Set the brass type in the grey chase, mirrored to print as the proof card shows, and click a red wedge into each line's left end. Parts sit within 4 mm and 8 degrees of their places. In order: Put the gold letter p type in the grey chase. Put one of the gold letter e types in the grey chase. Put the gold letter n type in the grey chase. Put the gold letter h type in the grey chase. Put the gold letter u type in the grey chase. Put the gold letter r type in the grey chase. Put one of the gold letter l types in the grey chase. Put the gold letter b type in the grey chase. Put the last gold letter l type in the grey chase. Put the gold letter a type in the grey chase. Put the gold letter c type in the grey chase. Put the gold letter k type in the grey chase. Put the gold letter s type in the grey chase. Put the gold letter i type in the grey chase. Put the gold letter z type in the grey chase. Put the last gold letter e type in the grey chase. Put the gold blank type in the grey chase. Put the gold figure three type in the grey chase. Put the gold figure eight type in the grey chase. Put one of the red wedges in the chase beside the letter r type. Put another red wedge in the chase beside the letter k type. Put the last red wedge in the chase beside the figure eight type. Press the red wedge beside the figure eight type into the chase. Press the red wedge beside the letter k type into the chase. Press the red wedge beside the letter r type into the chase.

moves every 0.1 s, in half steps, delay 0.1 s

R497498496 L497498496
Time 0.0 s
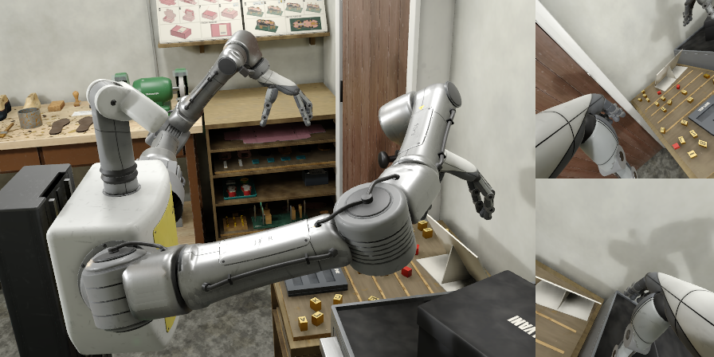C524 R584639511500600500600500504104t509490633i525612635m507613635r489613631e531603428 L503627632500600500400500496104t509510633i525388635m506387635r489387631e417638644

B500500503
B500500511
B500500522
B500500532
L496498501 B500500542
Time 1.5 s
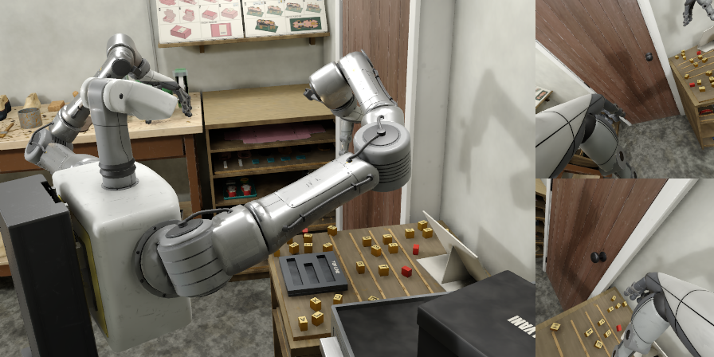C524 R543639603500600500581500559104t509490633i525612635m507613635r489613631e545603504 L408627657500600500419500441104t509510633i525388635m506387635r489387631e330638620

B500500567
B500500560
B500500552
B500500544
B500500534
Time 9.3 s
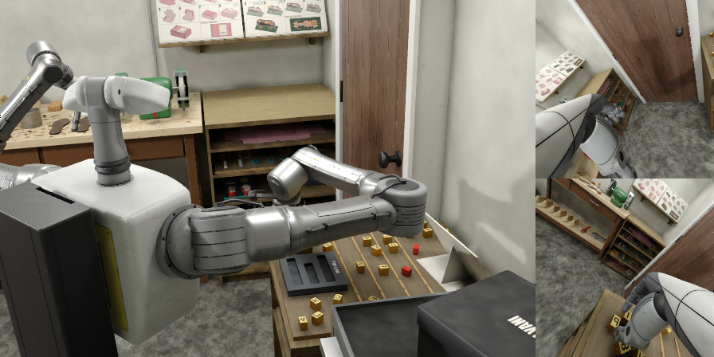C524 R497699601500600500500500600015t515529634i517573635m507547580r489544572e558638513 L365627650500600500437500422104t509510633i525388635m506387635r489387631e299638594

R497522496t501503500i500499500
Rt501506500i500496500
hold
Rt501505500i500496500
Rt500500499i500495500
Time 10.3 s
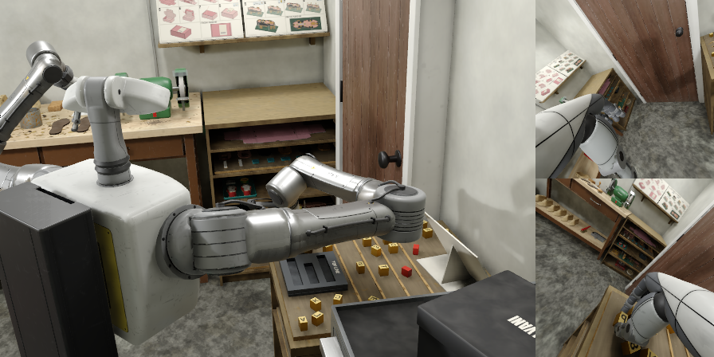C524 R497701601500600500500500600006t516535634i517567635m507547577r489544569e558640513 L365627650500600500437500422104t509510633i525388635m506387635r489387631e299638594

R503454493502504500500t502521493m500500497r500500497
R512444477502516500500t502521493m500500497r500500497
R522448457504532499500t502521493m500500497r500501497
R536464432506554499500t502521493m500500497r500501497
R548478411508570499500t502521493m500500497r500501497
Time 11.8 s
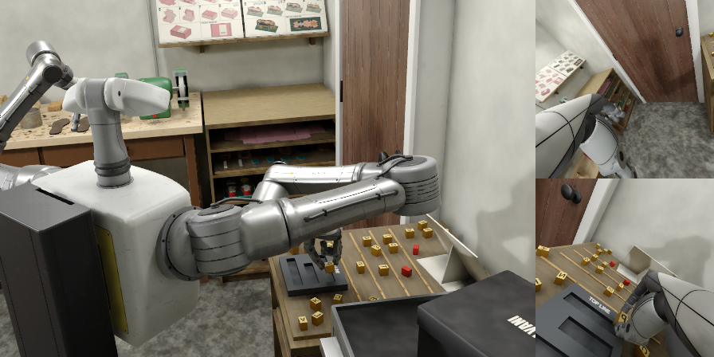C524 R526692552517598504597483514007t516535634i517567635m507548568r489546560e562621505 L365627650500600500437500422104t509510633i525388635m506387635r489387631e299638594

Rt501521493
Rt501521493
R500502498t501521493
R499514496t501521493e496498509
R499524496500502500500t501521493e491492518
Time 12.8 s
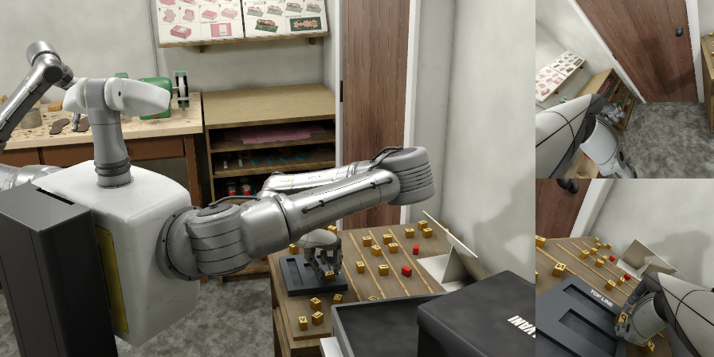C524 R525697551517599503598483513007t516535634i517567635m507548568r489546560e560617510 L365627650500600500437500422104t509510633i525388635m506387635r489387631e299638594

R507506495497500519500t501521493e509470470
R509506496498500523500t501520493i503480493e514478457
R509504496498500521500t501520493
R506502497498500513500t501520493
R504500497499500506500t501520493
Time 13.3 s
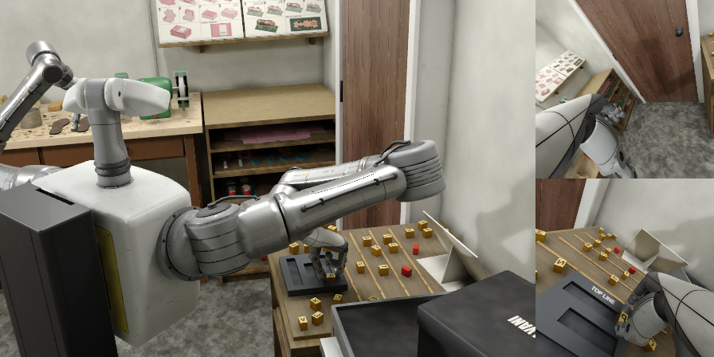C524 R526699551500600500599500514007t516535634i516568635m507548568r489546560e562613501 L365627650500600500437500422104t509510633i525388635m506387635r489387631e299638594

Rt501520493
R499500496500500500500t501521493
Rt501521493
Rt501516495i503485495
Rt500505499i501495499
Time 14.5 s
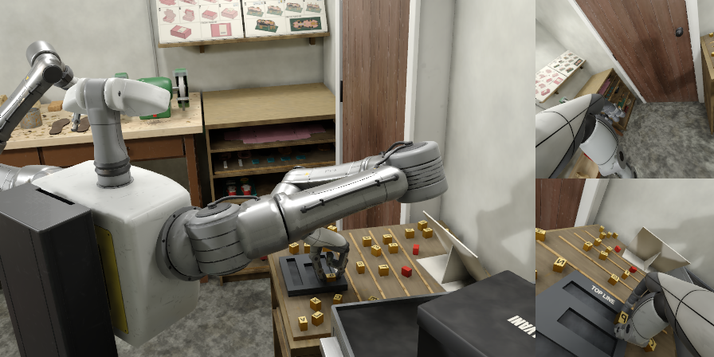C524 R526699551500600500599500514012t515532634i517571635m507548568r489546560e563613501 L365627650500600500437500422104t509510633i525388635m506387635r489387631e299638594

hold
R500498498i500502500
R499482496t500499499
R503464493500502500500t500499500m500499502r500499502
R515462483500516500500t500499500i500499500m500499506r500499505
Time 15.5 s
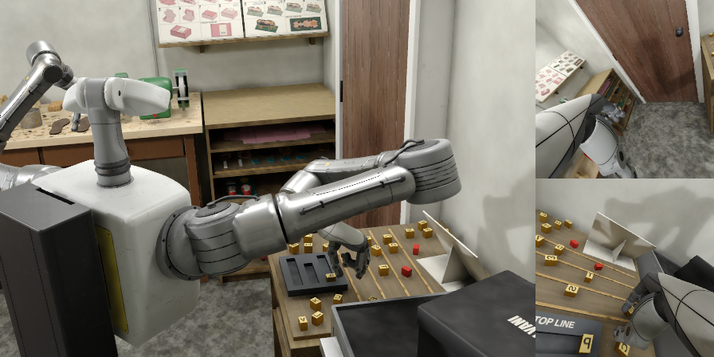C524 R541691536500600501593500464015t515529634i517573635m507547578r489543570e565607485 L365627650500600500437500422104t509510633i525388635m506387635r489387631e299638594

R551514446498556500500m500501502r500500501
R534516463498536500500m500500501
R517512481500518498500
hold
hold
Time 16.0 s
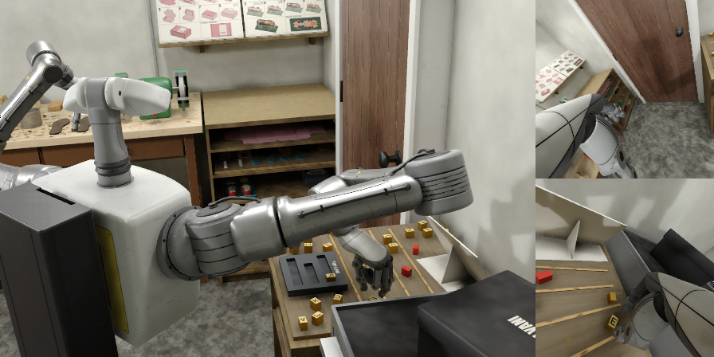C524 R548695528500600500578500437015t515529634i517573635m507547580r489543571e567609478 L365627650500600500437500422104t509510633i525388635m506387635r489387631e299638594

hold
R504518501
R507538505500498500500
R505536503
R502522500t500501500
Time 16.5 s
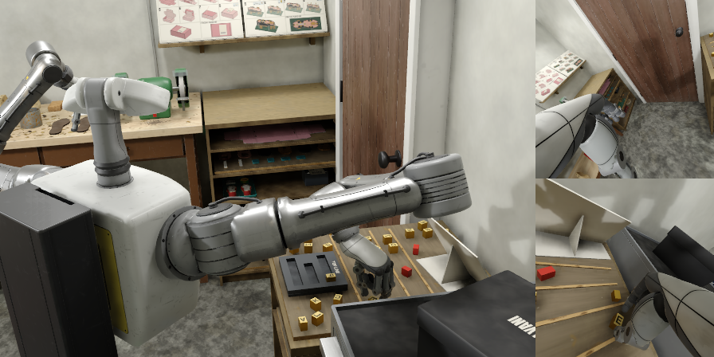C524 R549701529500600500578500438015t515529634i517573635m507547580r489543571e567612480 L365627650500600500437500422104t509510633i525388635m506387635r489387631e299638594

R500508498t501504500i500496500
hold
Rt501504500
Rt501503500i500496500
Rt501503500i500496500
Rt500502499i500498499
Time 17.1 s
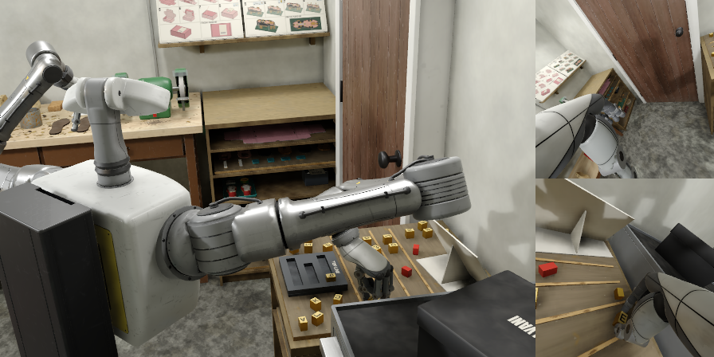C524 R549702529500600500579500438009t516533634i517569636m507547580r489543571e567613481 L365627650500600500437500422104t509510633i525388635m506387635r489387631e299638594

Rt501510497i501490497m500500498r500500498
Rt501518494i502483494m500500496r500500497
Rt502520493i503481493r500500497
R500496498t502520493i503481493m500500497r500500497
R500476498t501520493m500500497r500500497
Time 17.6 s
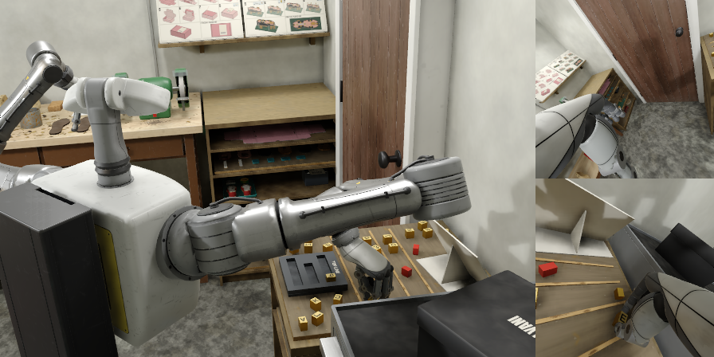C524 R549701529500600500579500438006t516535633i517567635m507547576r489544568e567613481 L365627650500600500437500422104t509510633i525388635m506387635r489387631e299638594

R500454498500502502500t501520494m500500497r500500497
R494446503500516502500t501520494m500500497r500501497
R487450509500532502500t501520493m500500497r500501497e491470518
R481464520502554502500t501520493m500500497r500501497e489474539
R475480527505572503500t501520493m500500497r500501497e489484547
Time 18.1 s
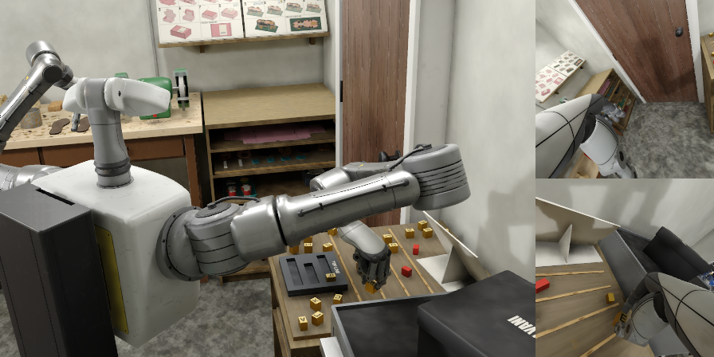C524 R546689532499600502556502417006t516535634i517567635m507547571r489545562e566606483 L365627650500600500437500422104t509510633i525388635m506387635r489387631e299638594

R473492530505578503500t501519493m500500497e492494542
R473496528507580503500t501519493m500501498r500501499e495504529
R470500526507580503500t501519493m500501498r500501499e499512518
R470500526506580501500t501519493m500501499
R471500528506580501500t501519493
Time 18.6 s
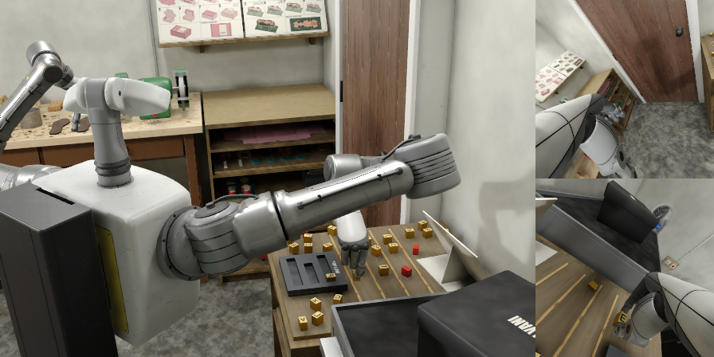C524 R539689540501600507492507401007t516535634i517567635m507548568r489546560e564607490 L365627650500600500437500422104t509510633i525388635m506387635r489387631e299638594

R471500528508580499500t501519493
R469502528508580499500t501519493
R469500528506580499500t501519493
R471500528506580497500t501519494
R471502528506580497500t501519494
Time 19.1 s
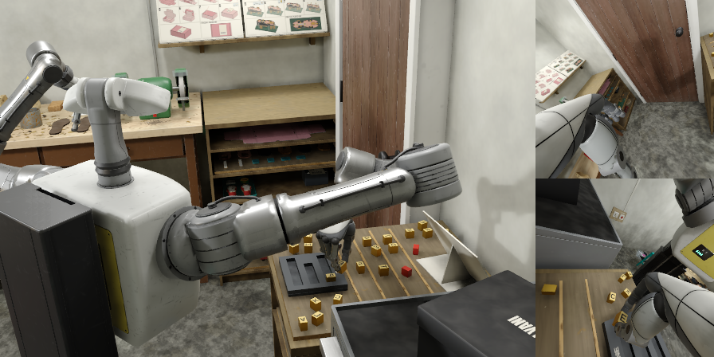C524 R530689550511599507422513439007t516535633i517567635m507548568r489546560e565610489 L365627650500600500437500422104t509510633i525388635m506387635r489387631e299638594

R469506528506580497500t500519494
R471508528506574497500t500520493
R479512520504556497500t500520493
R488516510504536497500t500520493
R494512503502518500500t500520493
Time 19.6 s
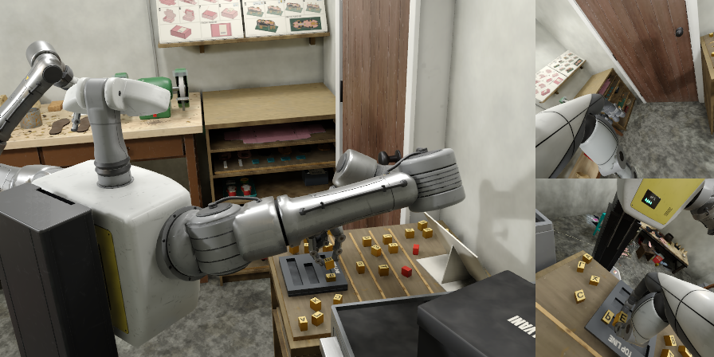C524 R525691556517598502403517484007t516535634i517567635m507548568r489546560e566612486 L365627650500600500437500422104t509510633i525388635m506387635r489387631e299638594

Rt500520493
Rt500520493
Rt500520493
R499500496t500520493
R501512494502500500500t500520493
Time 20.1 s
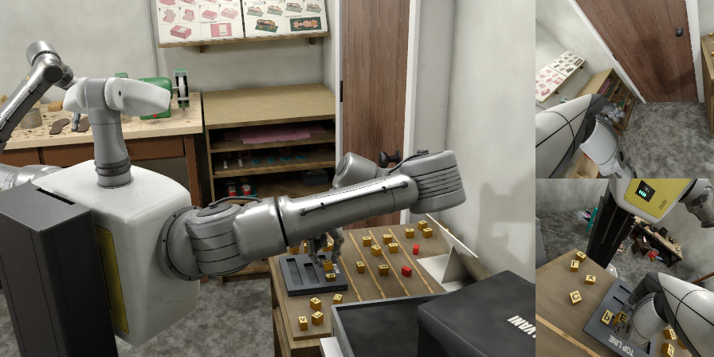C524 R525692556517599502402517486007t516535634i517567635m507548568r489546560e566612486 L365627650500600500437500422104t509510633i525388635m506387635r489387631e299638594

R503522493t500520493
R503520493t500520493
R501514496t500519493
R497508496t500519493
R495504497t500520493
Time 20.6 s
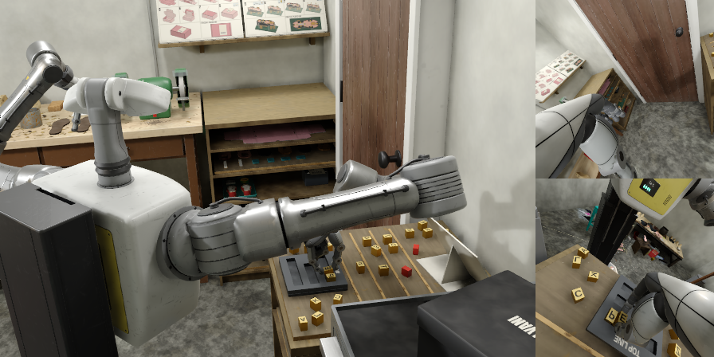C524 R525697555517599503402517486007t516535633i517567635m507548568r489546560e567614486 L365627650500600500437500422104t509510633i525388635m506387635r489387631e299638594

R501502496500500508500t500519493
R507504495497500519500t500520493
R509508494496500523500t500520493
R509508496498500523500t500520493
R506504497499500515500t500520493
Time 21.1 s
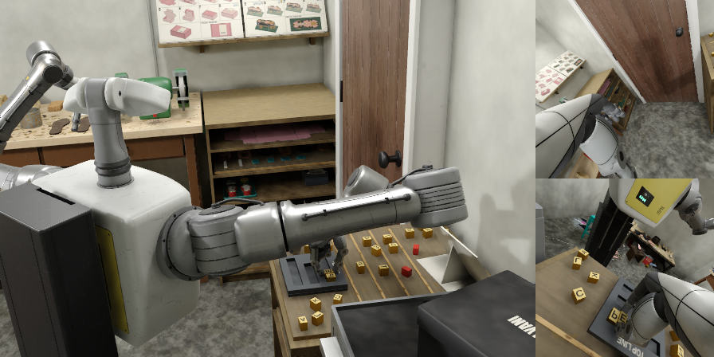C524 R526699554502600501401502486007t516535633i517567635m507548568r489546560e568620484 L365627650500600500437500422104t509510633i525388635m506387635r489387631e299638594

Rt500519493
Rt500519493
Rt500520493
Rt500515495i503486495
Rt500505499i501495499
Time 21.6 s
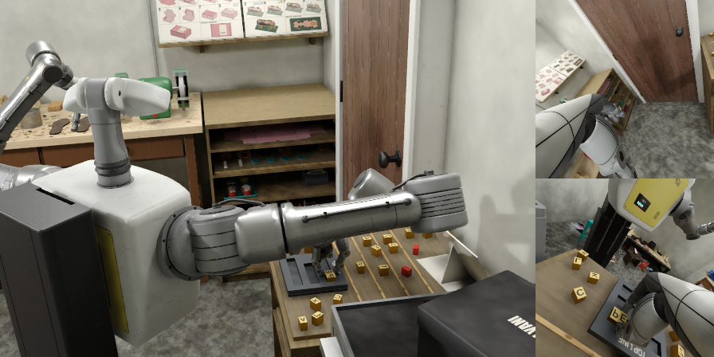C524 R526699554500600500401500486007t516535633i517567635m507548568r489546560e568621484 L365627650500600500437500422104t509510633i525388635m506387635r489387631e299638594

Rt500499500i500501500
hold
Rt500499500i500501500
hold
Rt500499500i500502500
Rt500499500
hold
Rt500498500m500499502r500499502
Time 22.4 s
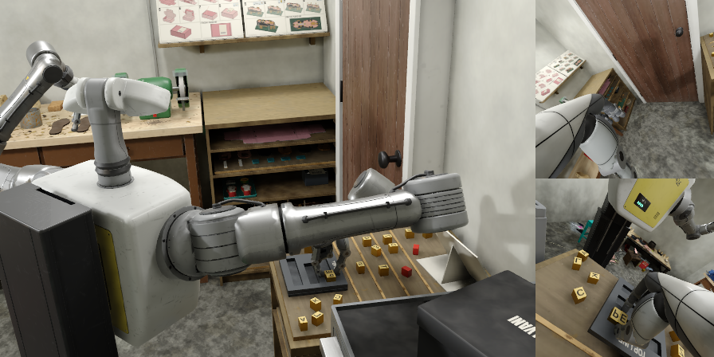C524 R526699554500600500401500486012t515532634i517571635m507548568r489546560e568621484 L365627650500600500437500422104t509510633i525388635m506387635r489387631e299638594

R500496498m500499506r500499506
R500480498t500498500i500501500m500499506r500498508
R500464500m500500505r500498507
R501464516500494500500t500499500r500499505
R501472536500486500500m500500502
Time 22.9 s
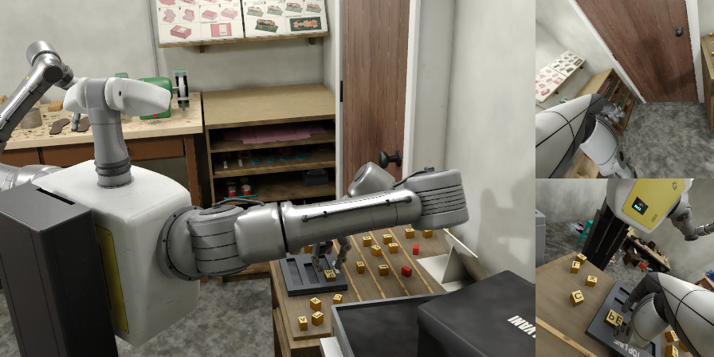C524 R526693557500600500401500483014t515529634i517572635m507547575r489544570e567619485 L365627650500600500437500422104t509510633i525388635m506387635r489387631e299638594

R502484563500480500500m500500502r500500502
R502490585500474500500m500500502
R501494593500470498500m500500502
R501498593502470498500m500500502
R501504589502472500500m500500502
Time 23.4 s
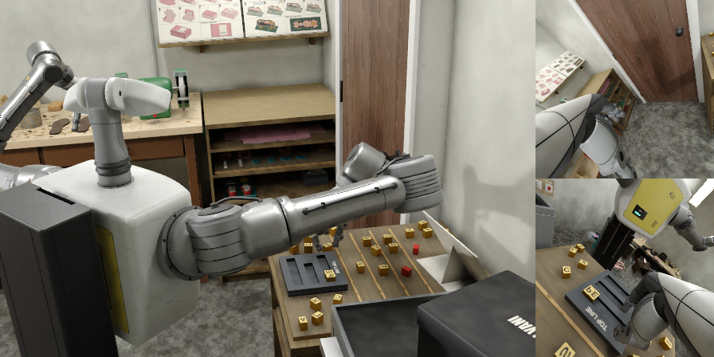C524 R527691581499600500409499459014t515529634i517572635m507547577r489544571e560622510 L365627651500600500437500422104t509510633i525388635m506387635r489387631e299638594

R502508583502472500500m500500502
R502514563502478498500m500500502
R502516540502486498500
R501510516502494498500
R500502502
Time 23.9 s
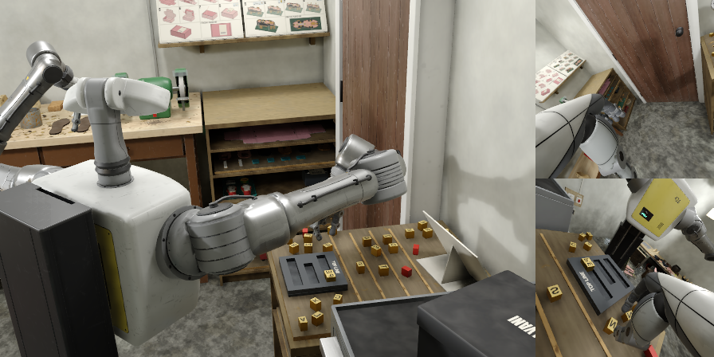C524 R527694594499600500415499447014t515529634i517572635m507547579r489544571e549627528 L365627651500600500437500422104t509510633i525388635m506387635r489387631e299638594

hold
hold
R505522493
R508542490
R507538493
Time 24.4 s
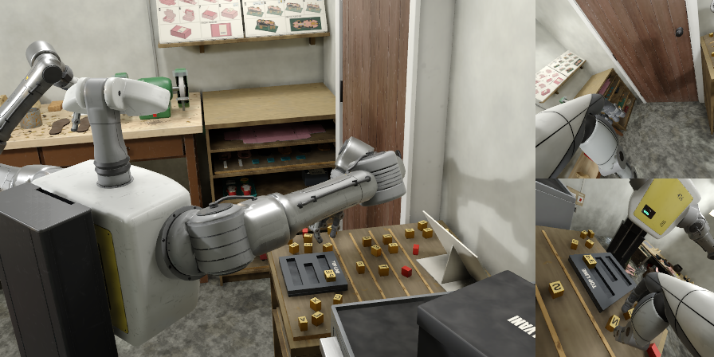C524 R528699593500600500415500447014t515529634i517572635m507547579r489544571e549629528 L365627650500600500437500422104t509510633i525388635m506387635r489387631e299638594

R501522496
R499510496t501503500i500496500
hold
hold
Rt500503500i500496500
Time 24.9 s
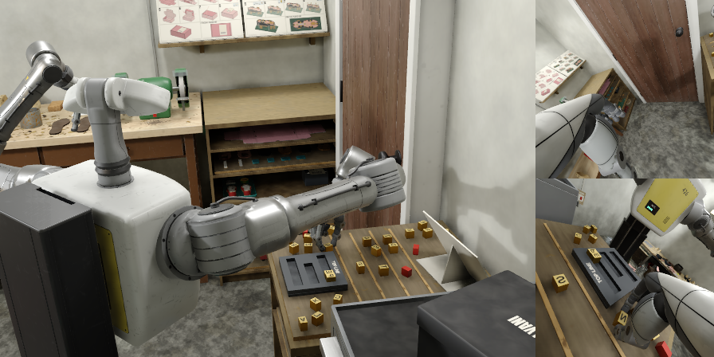C524 R528702593500600500415500447010t516532634i517569635m507547580r489544571e549631528 L365627650500600500437500422104t509510633i525388635m506387635r489387631e299638594

Ri500496500
Rt500498500i499500500
Rt500506499i501493498r500500499
Rt501515496i502486495m500500497r500500497
Rt502521493i503481493
